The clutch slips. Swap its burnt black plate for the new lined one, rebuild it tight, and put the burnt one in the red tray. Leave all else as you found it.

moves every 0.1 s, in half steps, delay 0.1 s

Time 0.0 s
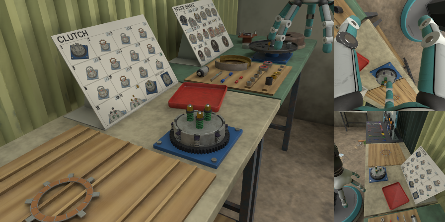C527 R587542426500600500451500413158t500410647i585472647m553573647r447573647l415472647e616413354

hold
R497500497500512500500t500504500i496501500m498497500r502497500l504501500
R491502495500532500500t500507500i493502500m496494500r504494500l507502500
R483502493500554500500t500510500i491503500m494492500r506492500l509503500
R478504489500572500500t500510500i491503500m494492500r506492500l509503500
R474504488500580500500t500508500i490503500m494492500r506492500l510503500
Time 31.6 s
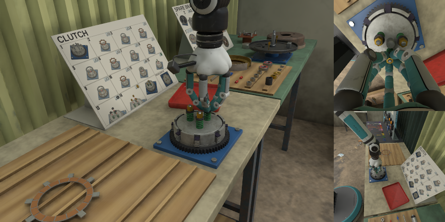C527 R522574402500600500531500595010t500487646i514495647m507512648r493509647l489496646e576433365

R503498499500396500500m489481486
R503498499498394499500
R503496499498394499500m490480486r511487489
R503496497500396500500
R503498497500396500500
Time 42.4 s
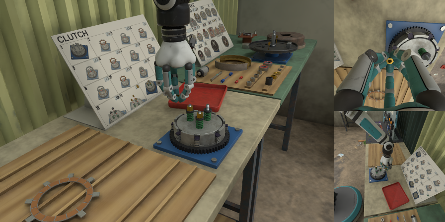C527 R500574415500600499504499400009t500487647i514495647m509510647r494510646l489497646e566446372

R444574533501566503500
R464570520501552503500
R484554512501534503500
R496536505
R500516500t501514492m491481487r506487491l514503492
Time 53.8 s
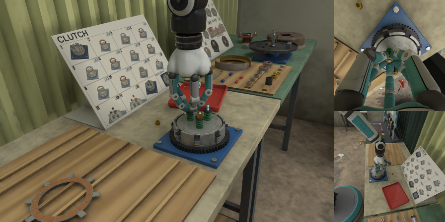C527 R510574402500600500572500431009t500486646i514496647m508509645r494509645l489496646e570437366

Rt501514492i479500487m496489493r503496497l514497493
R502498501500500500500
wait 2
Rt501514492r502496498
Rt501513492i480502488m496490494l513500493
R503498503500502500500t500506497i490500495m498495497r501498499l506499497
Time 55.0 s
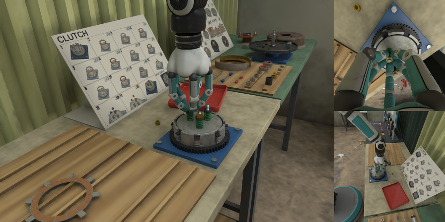C527 R510574402500600500568500427012t500484647i515496647m508511646r493511646l487496647e570437366

R501498503500566500500t500498499i502499499m501502499r499502499l499499499
R502498501502588501500t500498500i502499500m501502500
R502498501502600501500t500500501l500499499
R502498501499604502500
R504498501499604502500t500501500
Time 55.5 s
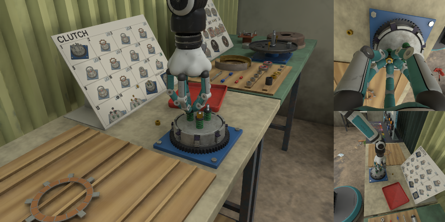C527 R510574402500600500510500400017t500482646i517495646m510513645r492513645l486495646e570437366

R504498499500606500500r499500501l499500501
R503498499500606500500t500499500m501501501r498501501l498500501
R503500499500604500500
R502500501498604499500
R502498501498604499500i500499500l499500500
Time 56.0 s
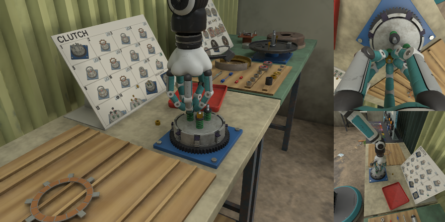C527 R510574402500600500424500435018t500482646i517495646m510513646r491514645l484494646e571437366

R502498501500606500500m500501500r499501501
R502498501502606501500l499500500
R502498501500604500500m500501501
R502498501500604500500
R502498501500606500500
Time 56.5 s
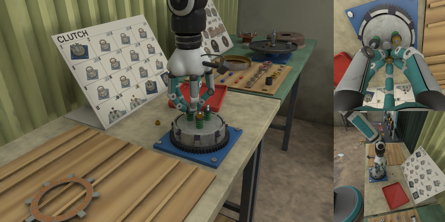C527 R510574402500600500404500526020t500482646i517494647m511514646r490515646l483494646e570437366

R502498501499606502500
R502498501499604502500
R504498501500604500500
R504498499500604500500
R503498499500604500500
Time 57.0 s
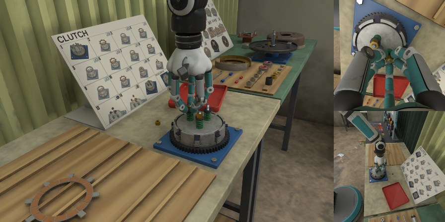C527 R510574402500600500467500594020t500482646i517494647m511515647r490515646l483494646e570437366

R502498501500606500500
R502498501500606500500
R502498501500604500500
R502498501500604500500
R502498501500604500500
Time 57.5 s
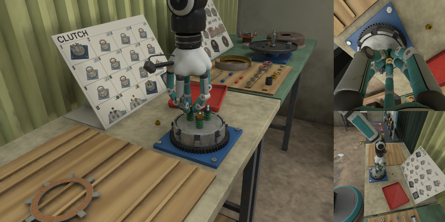C527 R510574402500600500559500581020t500482646i517494647m511515647r490515646l483494646e570437366

R502498501502606501500
R502498501502606501500
R503498499500598500500
R503498499499562502500
hold
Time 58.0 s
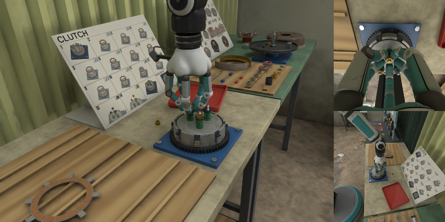C527 R510574402500600500600500499020t500482646i517494647m511515647r490515646l483494646e570437366

hold
hold
R504498501500498500500t500503500i497501500m497497499r502497500l502501500
R504498501500496500500t500505500i495502500m497495499r502496500l504501500
R504498501500490500500t500505500m497496500r503496500
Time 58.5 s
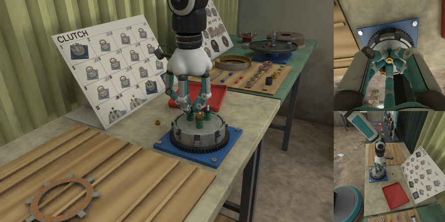C527 R511574402500600500599500490017t500483647i516495647m510513647r490514647l484495646e571437366

R502500501500480500500t500505500i495502500m497496500r503496500l504501500
R502500501500462500500t500499500i495502500m498498500l499500500
R502500501500442500500t500505497i493502496m496494496r504494496l506502497
R503500499500418500500t500510494i487503491m493489491r508489491l513504492
R503498499500400500500t500514492i483505487m490485488r511485487l518506488
